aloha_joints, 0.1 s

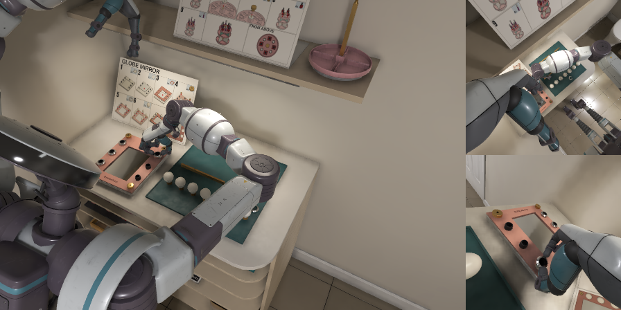R joints 114 18 -87 87 109 -63 -49, 681 170 40, 1 -1 -100, -36 93 -1, 15, tips 24 32 134, 27 79 135, 9 55 83. L joints 162 39 -88 82 132 -115 45, 574 154 588, -68 0 -74, -71 27 65, 119, tips 21 14 152, 30 -130 154, 6 -130 154. Torso joints 356. Base. Camera -89 -512 1017, 65 28 -70, 42 -91 3
[2.834, 0.679, -1.542, 1.437, 2.308, -2.007, 0.793, 1.00, 0.021, 0.014, 0.152, 0.030, -0.130, 0.154, 0.006, -0.130, 0.154, 1.990, 0.317, -1.525, 1.516, 1.895, -1.106, -0.856, 0.13, 0.024, 0.032, 0.134, 0.027, 0.079, 0.135, 0.009, 0.055, 0.083, 0.356, 0.000, 0.000, 0.000]

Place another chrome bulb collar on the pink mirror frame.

[2.834, 0.679, -1.542, 1.438, 2.308, -2.007, 0.793, 1.00, 0.021, 0.014, 0.152, 0.030, -0.130, 0.154, 0.006, -0.130, 0.154, 1.982, 0.317, -1.526, 1.514, 1.889, -1.102, -0.859, 0.11, 0.024, 0.033, 0.133, 0.027, 0.077, 0.134, 0.009, 0.055, 0.082, 0.356, 0.000, 0.000, 0.000]
